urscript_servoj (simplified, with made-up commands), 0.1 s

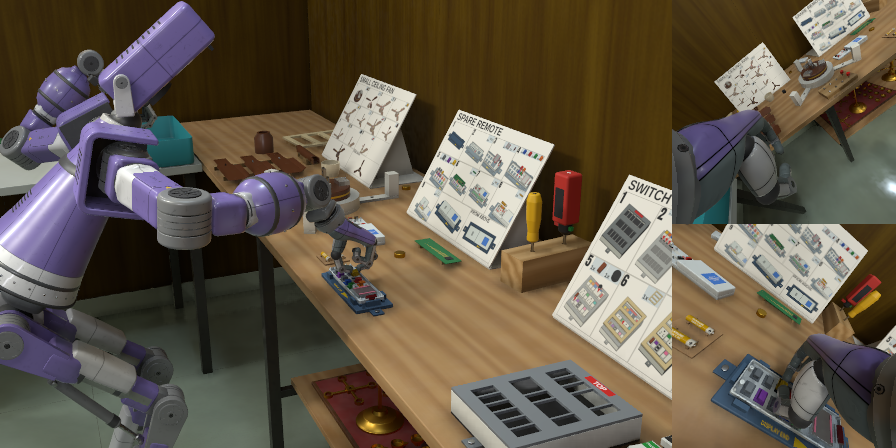R joints 110 84 -81 113 66 -54 37, 517 -374 26, -1 0 -100, 100 -1 -1, 2, tips 18 34 106, 19 57 107, 7 45 63, -10 42 56. L joints 148 135 -62 130 113 -97 -5, 199 440 202, 0 0 -100, -100 9 0, 8, tips 18 -30 106, 18 -64 108, 6 -43 74, -10 -41 66. Torso joints 291. Base. Camera -70 -1825 696, 33 88 -34, 93 -36 -3
right: servoj([1.9231, 1.4683, -1.4125, 1.9674, 1.1441, -0.9511, 0.6392])
right: rq_move(250)
right: set_thumb([0.018, 0.034, 0.106])
right: set_index([0.019, 0.057, 0.107])
right: set_middle([0.007, 0.045, 0.063])
right: set_ring([-0.010, 0.042, 0.056])
left: servoj([2.5792, 2.3636, -1.0821, 2.2749, 1.9649, -1.6901, -0.0846])
left: rq_move(234)
left: set_thumb([0.018, -0.030, 0.106])
left: set_index([0.018, -0.064, 0.108])
left: set_middle([0.006, -0.043, 0.074])
left: set_ring([-0.010, -0.041, 0.066])
set_torso([0.291])
set_base([0.000, 0.000, 0.0000])

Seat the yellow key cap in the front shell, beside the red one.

right: servoj([1.9272, 1.4693, -1.4075, 1.9689, 1.1497, -0.9587, 0.6354])
right: rq_move(255)
right: set_thumb([0.018, 0.040, 0.103])
right: set_index([0.020, 0.049, 0.103])
left: rq_move(233)
left: set_index([0.017, -0.064, 0.108])
left: set_middle([0.006, -0.043, 0.075])
left: set_ring([-0.010, -0.040, 0.065])
set_base([0.000, 0.000, 0.0001])
